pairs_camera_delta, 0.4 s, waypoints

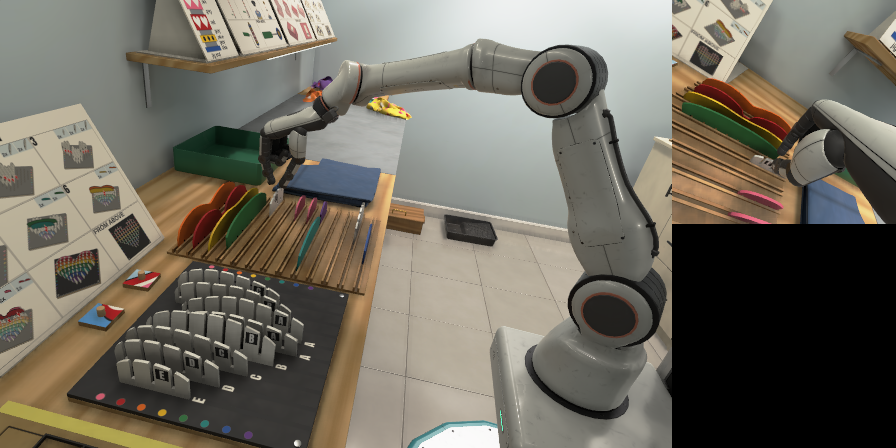R -142 -110 1012, -20 87 46, -95 -29 14, 0, tips 22 52 176, 23 82 178, 9 62 106, -14 57 94, -30 55 85. Base. Camera 1302, 12 -88 -46

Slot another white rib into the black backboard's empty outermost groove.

position x=-2 y=+7 z=+3 rotation rx=+0.7 ry=+0.5 rz=+0.5 thumb thumb_x=+0 thumb_y=-1 thumb_z=+1 index index_x=+0 index_y=+0 index_z=+0 middle middle_x=+0 middle_y=+0 middle_z=+0 ring ring_x=+0 ring_y=+0 ring_z=+0 little little_x=+0 little_y=+0 little_z=+0 | base forward=+0 left=+0 turn_left=+0.0
